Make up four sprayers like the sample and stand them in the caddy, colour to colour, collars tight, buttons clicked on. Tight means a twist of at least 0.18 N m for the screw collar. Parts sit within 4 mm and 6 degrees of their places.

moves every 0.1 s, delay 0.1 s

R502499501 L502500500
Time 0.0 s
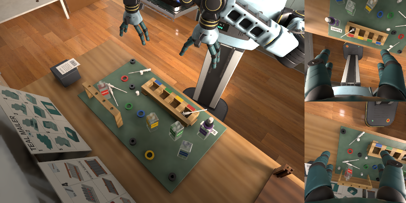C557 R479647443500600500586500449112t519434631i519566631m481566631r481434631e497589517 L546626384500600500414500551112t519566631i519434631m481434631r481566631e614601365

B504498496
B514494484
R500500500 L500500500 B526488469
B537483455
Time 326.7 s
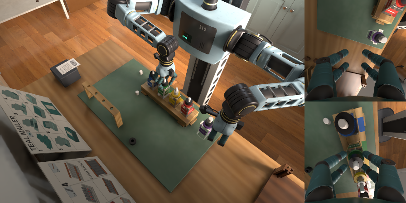C557 R516680397500600499584500554033t518474631i519524631m481523631r481473631e464613452 L560659318500600501547499588030t518523631i519477631m481476632r481523631e631618344

Rt500502500
hold
hold
hold
R500489502 L492503504500497500500t500507500i500493500m500494500r500507500
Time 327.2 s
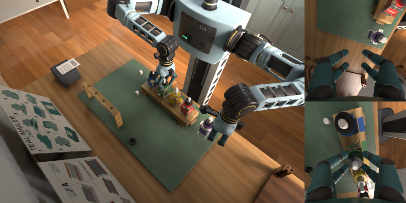C557 R517680397500600499584500554030t518477631i519523631m481523631r481477631e464613452 L560659318500600501547499588030t518523631i519477631m481476632r481523631e631618344

R500478502 L482508506500494500500
R495465504 L466516510500487500500
R488459508 L453522512500480500500t500502500
R472460518 L443527515499472500500
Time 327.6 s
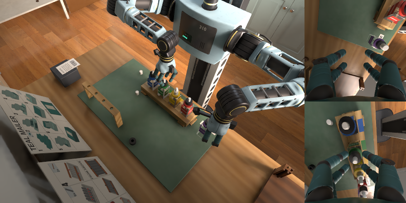C557 R515672398500600499584501554030t518477631i519523631m481523631r481477631e463610454 L552664320501600501537499593044t518530631i519470631m481471632r481530631e624616341

R456464528 L437530517499466500500e446488490
R442471537 L435531518499462501500
R434477542 L435531518499459501500
R430482545 L436531517499457501500
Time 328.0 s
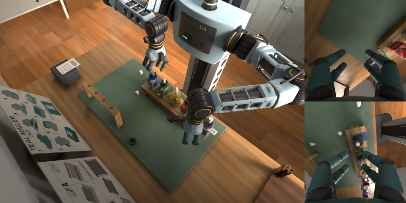C557 R500661407500600498584500554030t518477631i519523631m481523631r481477631e456608471 L532673325501600501499499600044t518530631i519470631m481471632r481530631e606613338

R428486545 L437531517499457501500
R427489546 L437531517499457501500
R427491546 L436531517498457502500
R427493546e503514558 L435531517498458501500
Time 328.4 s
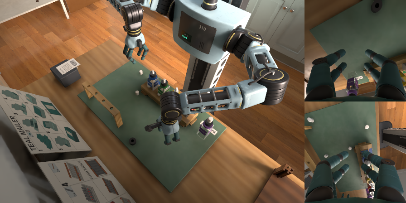C557 R477657421501600498584500554030t518477631i519523631m481523631r481477631e453614494 L512683330502600501454500589044t518530631i519470631m481470632r481530631e586615339

R427495546 L435531517498459502500
R427497546 L436531516499463501500
R428499546502500501500 L439530516499468502500
R430502545 L449525513499476501500
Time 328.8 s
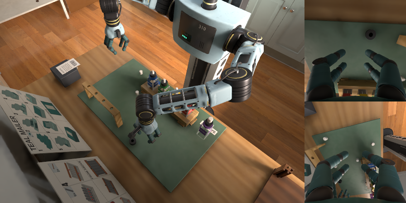C557 R453656435501600499584500554030t518477631i519523631m481523631r481477631e455618510 L491693334502600501422501562044t518530631i519470631m481470632r481530631e564622347

R434505542 L461519511499484502500
R447509535 L477511507499491502500
R461511526
R478509516 L498502500499498501500
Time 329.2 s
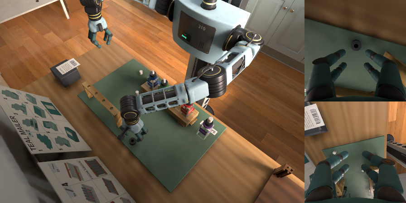C557 R435658446501600499584499554030t518477631i519523631m481523631r481477631e457622517 L481698337501600501414500551044t518530631i519470631m481470632r481530631e554628355

hold
hold
L501499500
hold
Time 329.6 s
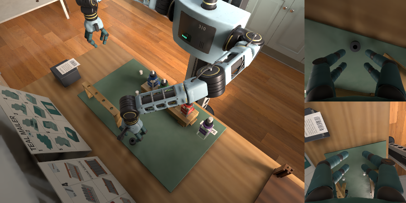C557 R432660448500600500584500554030t518477631i519523631m481523631r481477631e457623518 L480698337500600500413500550044t518530631i519470631m481470632r481530631e554628355

hold
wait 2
R503499498 L503499500
hold
hold
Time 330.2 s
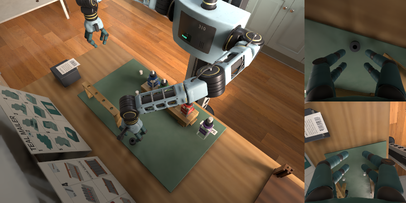C557 R432660448500600500584500554030t518477631i519523631m481523631r481477631e457623518 L481698337500600500413500550044t518530631i519470631m481470632r481530631e554628355

hold
hold
L502509501
L502519501
L502527500
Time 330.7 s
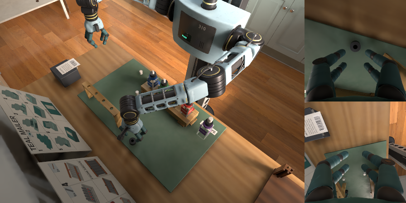C557 R432660448500600500584500554030t518477631i519523631m481523631r481477631e457623518 L481699337500600500413500550044t518530631i519470631m481470632r481530631e554629355

L502528500
L502523500
L502516501
L502509501
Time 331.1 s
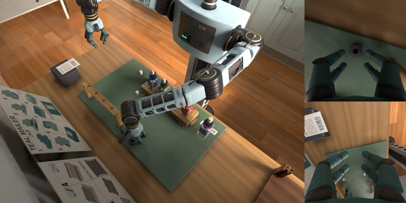C557 R432660448500600500584500554030t518477631i519523631m481523631r481477631e457623518 L481708337500600500413500550044t518530631i519470631m481470632r481530631e553634356

hold
L502501500
Lt500494500i500506500m500507500r500494500
Lt500488500i500512500m500512500r500488500
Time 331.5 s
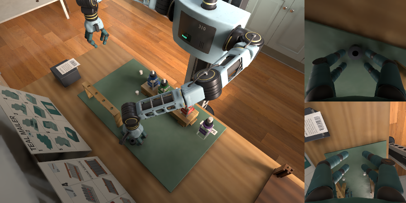C557 R432660448500600500584500554030t518477631i519523631m481523631r481477631e457623518 L481709337500600500413500550044t518530631i519470631m481470632r481530631e553634356

Li500512500m500508500r500488500
Lt500496499i500506499m500507498r500494499
Lt500494498i500511496m500511496r500491497
Lt500490496i500517494m500516494r500487495
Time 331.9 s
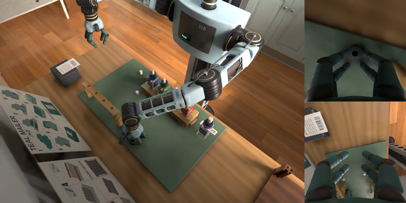C557 R432660448500600500584500554030t518477631i519523631m481523631r481477631e457623518 L481709337500600500413500550028t518522631i519478632m481481631r481519631e553634356

Li500516494
Lt500488496i500517494m500510496r500490496
Lm500505498r500495498
Lt500489497m500503499r500497499
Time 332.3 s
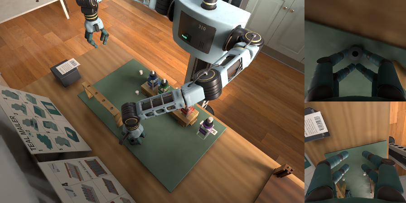C557 R432660448500600500584500554030t518477631i519523631m481523631r481477631e457623518 L481709337500600500413500550025t518520630i519479631m481494626r481508627e553634356

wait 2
L502490501500499500500
L504480502500495500500
L510467508500484500500e512472489
L517460515500472500500
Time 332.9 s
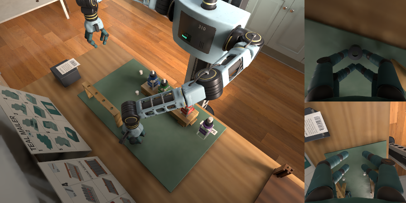C557 R432660448500600500584500554030t518477631i519523631m481523631r481477631e457623518 L481705338500600500411500545025t518520631i519479631m481494626r481508627e554631355

L525458521500461500500
L530460526501454500500
L532465528501450500500
L531468528501448500500
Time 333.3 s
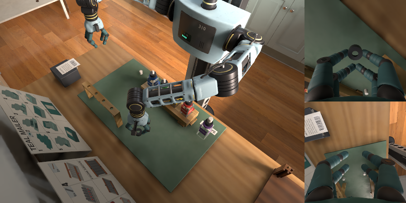C557 R432660448500600500584500554030t518477631i519523631m481523631r481477631e457623518 L489692345499600499400499502025t518520631i519479631m481494626r481508627e564617349

L531471528501446499500
L530473527501446499500e522470498
L530475527501446499500e521469501
L530476527501446499500
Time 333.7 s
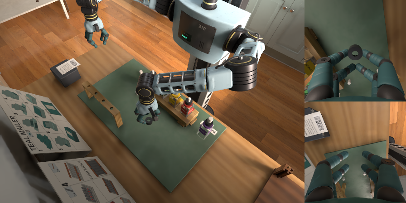C557 R432660448500600500584500554030t518477631i519523631m481523631r481477631e457623518 L498683353499600499415499447025t518520631i519479631m481494626r481508627e572607347

L530477527501446499500
L531477527501445499500
L531478528501446499500
L532477529501446500500
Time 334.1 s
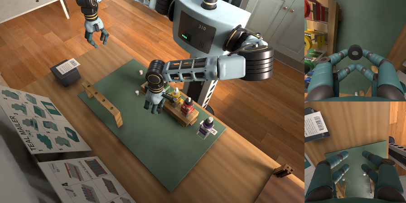C557 R432660448500600500584500554030t518477631i519523631m481523631r481477631e457623518 L507676362499600499459499409025t518520631i519479631m481494626r481508627e579597349

L533477530501446500500e523470512
L535476532501447500500e524469515
L536476533501450499500e525470517
L536477533502454499500e526473517
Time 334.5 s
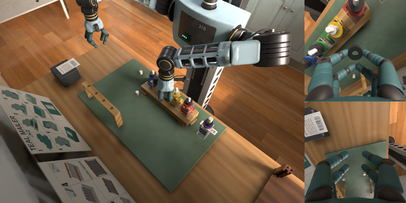C557 R432660448500600500584500554030t518477631i519523631m481523631r481477631e457623518 L517669372499600499516499401025t518520631i519479631m481494626r481508627e587587353

L532480529501463499500
L526484523501473499500
L517490515501484499500
hold
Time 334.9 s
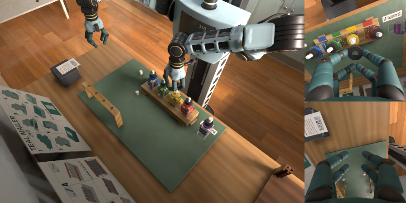C557 R432660448500600500584500554030t518477631i519523631m481523631r481477631e457623518 L525663380499600499548500412025t518520631i519479631m481494626r481508627e594581358

hold
hold
L502499500
hold
L502503501
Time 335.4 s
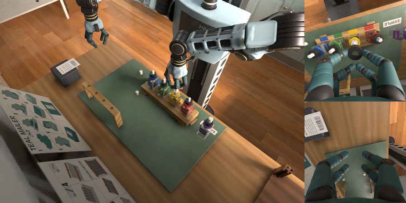C557 R432660448500600500584500554030t518477631i519523631m481523631r481477631e457623518 L526663381500600500550500414025t518520631i519479631m481494626r481508627e594581358

L502510502
L502517503
L502522503
L502524502
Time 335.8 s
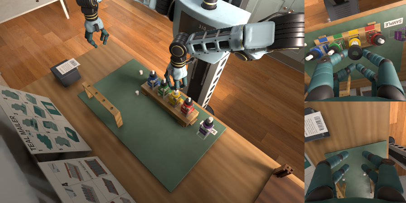C557 R432660448500600500584500554030t518477631i519523631m481523631r481477631e457623518 L526667381500600500550500414025t518520631i519479631m481494626r481508627e592581358

L502523501
L502520501
L501515500
L501512500
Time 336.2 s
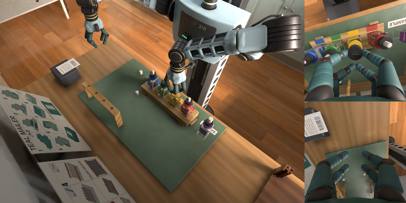C557 R432660448500600500584500554030t518477631i519523631m481523631r481477631e457623518 L526674382500600500550500414025t518520631i519479631m481494626r481508627e589583357

L501510499
L501509499
L501508500
L501506500
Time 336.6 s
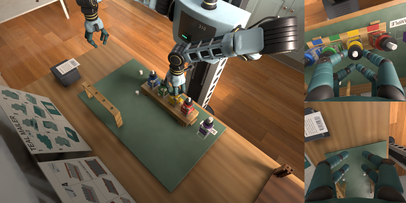C557 R432660448500600500584500554030t518477631i519523631m481523631r481477631e457623518 L526677381500600500550500414025t518520631i519479631m481494626r481508627e588583357

hold
hold
hold
L500500502500515501500
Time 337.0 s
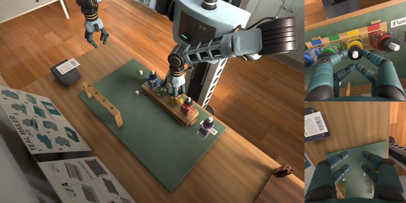C557 R432660448500600500584500554030t518477631i519523631m481523631r481477631e457623518 L526678381500600500550500413025t518520631i519479631m481494626r481508627e587584357

L499500505500531501500t500490497m500501500r500498500
L499500508500551500500
L500500510500564500500i500516495r500499500
L502501512500572500500t500491498i500515495m500501500
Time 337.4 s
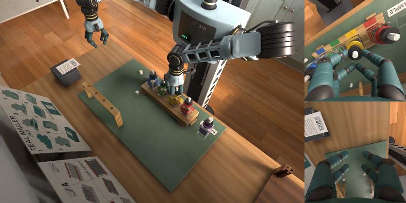C557 R432660448500600500584500554030t518477631i519523631m481523631r481477631e457623518 L525678383500600500508500400025t518520631i519479631m481494627r481508627e586587354

L504501512500575500500m500501500r500500499
L507501511500577500500t500492498i500514496m500499500r500501500e499516488
L509500510500577500500i500513496e502515489
L511500508501577500500t500493498i500512496m500498501r500502501e504515489
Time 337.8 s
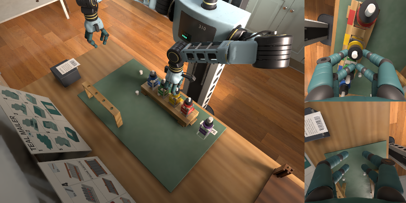C557 R432660448500600500584500554030t518477631i519523631m481523631r481477631e457623518 L527678387500600500432500427025t519521631i519479631m481493627r481509627e586592350

L512501506501577500500e506516488
L514501504501577500500r500501500e508516488
L514501501500577500500t500492498i500513496e509516488
L514500499500577500500e511516488
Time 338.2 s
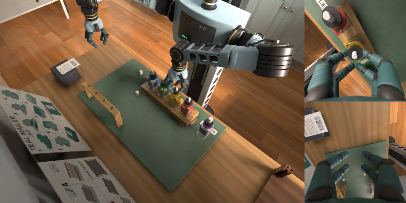C557 R432660448500600500584500554030t518477631i519523631m481523631r481477631e457623518 L530678388500600500400500491026t519521631i519479631m481492628r481510628e587595347

L513500496500577500500m500501499r500499500e512516488
L512501494500577500500e513516489
L511501491500577500500e513516490
L509501490500577500500e513516491
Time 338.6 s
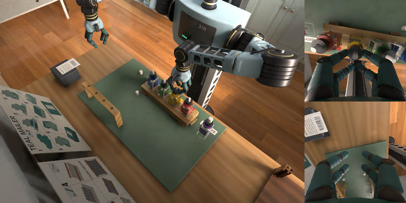C557 R432660448500600500584500554030t518477631i519523631m481523631r481477631e457623518 L533678387500600499427500569026t519521631i519479631m481493627r481509627e591600344

L507500489500577499500e512515492
L503500488500577499500e509515493
L501500488500577500500e508514494
L498501488500577500500e505513494
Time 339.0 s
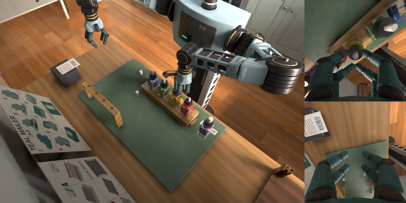C557 R432660448500600500584500554030t518477631i519523631m481523631r481477631e457623518 L535678383500600500513500599026t519521631i519479631m481493627r481509628e596606341

L496501489500577500500e502512495
L494501491500577500500i500512496m500499501r500501500e498510497
L492500492500577500500
L490500494500577500500
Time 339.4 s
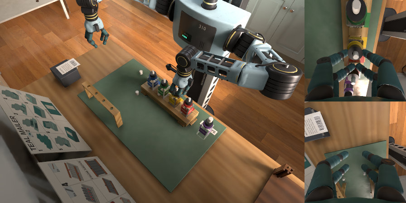C557 R432660448500600500584500554030t518477631i519523631m481523631r481477631e457623518 L533679380499600500583501556026t519521631i519479631m481492627r481509628e597610339

L490500497500576500500
L490500499500569500500e490506499
L492501501500559500500e490504500
L495500501500540500500
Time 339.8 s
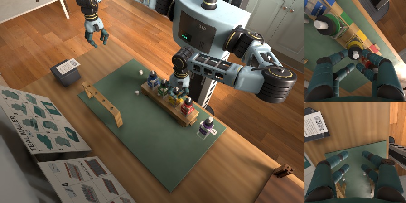C557 R432660448500600500584500554030t518477631i519523631m481523631r481477631e457623518 L529679379500600500598500483026t519521631i519479631m481492628r481510628e594612339

L498500501
hold
hold
hold
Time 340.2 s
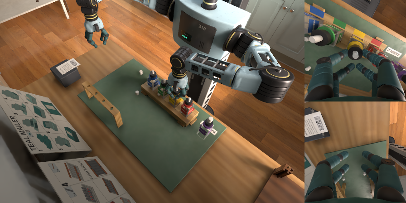C557 R432660448500600500584500554030t518477631i519523631m481523631r481477631e457623518 L528679379500600500593500464027t519521631i519478631m481492628r481510628e593612339

hold
Lt500497499i500506498
Lt500499500i500499500
Lt500502500i500498500m500498500r500502500
Lt500504500i500496500m500495500r500505500
Lt500509500i500493500m500486502r500512502
Lt500507500i500493500m500485503r500513503
Lt500503500i500497500m500486503r500512503
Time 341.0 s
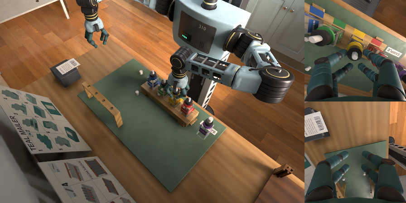C557 R432660448500600500584500554030t518477631i519523631m481523631r481477631e457623518 L528679379500600500593500464038t519527631i519473631m481484629r481517628e593612339

Lr500508502
L503500501500492500500i500501500m500495501r500505501
L505500502500477500500m500497500
L508500503500459500500r500502500
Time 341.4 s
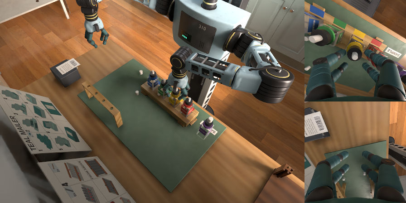C557 R432660448500600500584500554030t518477631i519523631m481523631r481477631e457623518 L529679379500600500596500472041t519528631i519471631m481473631r481526631e593612339

L509500505499442500500e504493501
L509500506500432500500e502491503
L507500507500426500500e500489504
L505500508500424500500e499490503
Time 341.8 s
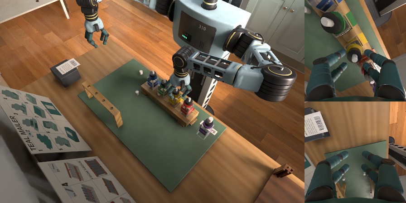C557 R432660448500600500584500554030t518477631i519523631m481523631r481477631e457623518 L531679381500600500593500538041t519528631i519471631m481472631r481528631e594610339

L502499508500423500500e496490504
L500499507500422500500e495490504
L499499505500422500500e494489505
L498500503500422500500e494489505
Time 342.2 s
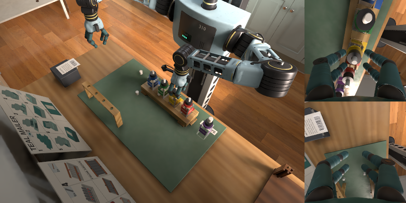C557 R432660448500600500584500554030t518477631i519523631m481523631r481477631e457623518 L531679383500600500533500594041t519528631i519471631m481472631r481528631e592607341

L498500502500423500500
L498500501500423501500
L500500501499423500500e497488506
L501500500499423500500t500495500i500505500m500505500r500495500
